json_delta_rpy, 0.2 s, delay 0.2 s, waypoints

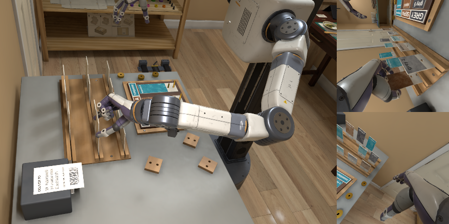R 520 -115 192, 0 0 -100, 100 0 0, 96, tips 15 -12 123, 21 106 124, 4 106 125, -13 107 122, -28 104 102. L 706 339 109, 77 -2 -64, 2 100 0, 32, tips 15 -15 124, 15 -80 125, 6 -44 69, -10 -40 61, -21 -40 55. Camera 799 936 731, -33 -67 -67, -94 29 17

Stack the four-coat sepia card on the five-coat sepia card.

{"right": {"position": {"x": 0.1, "y": 0.2, "z": 0.4}}, "left": {"position": {"x": 0.2, "y": 0.1, "z": 2.8}, "rotation": {"roll": 0.1, "pitch": 0.4, "yaw": -0.1}, "grip": 0.19, "thumb": {"thumb_x": 0.0, "thumb_y": -6.0, "thumb_z": -0.6}, "index": {"index_x": 0.5, "index_y": 6.2, "index_z": -0.5}, "middle": {"middle_x": 0.0, "middle_y": 0.0, "middle_z": -2.0}, "ring": {"ring_x": -0.1, "ring_y": -0.1, "ring_z": -0.5}, "little": {"little_x": 0.3, "little_y": -0.7, "little_z": -0.6}}}
